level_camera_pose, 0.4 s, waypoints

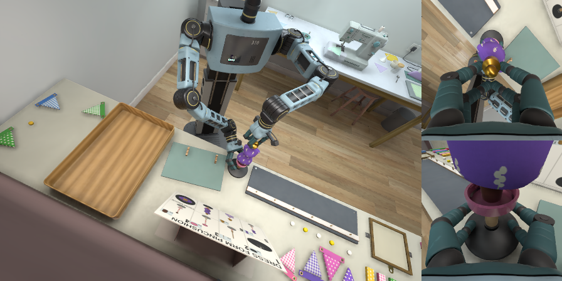R 306 896 402, 33 34 -88, -93 0 -36, 59, tips 19 -38 131, 19 38 131, -19 38 131, -19 -38 131. L 297 668 418, 0 100 0, -89 0 -45, 22, tips 18 18 131, 19 -20 131, -19 -6 127, -19 6 127. Base. Camera 937, 14 85 51, 99 -16 0
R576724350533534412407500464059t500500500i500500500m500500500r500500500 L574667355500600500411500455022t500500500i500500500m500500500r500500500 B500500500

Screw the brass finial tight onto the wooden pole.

R576726350534536413407500464059m500493500r500506500 L579667354500600500417500555007t500488496i500521492m500506497r500494497 B500501500
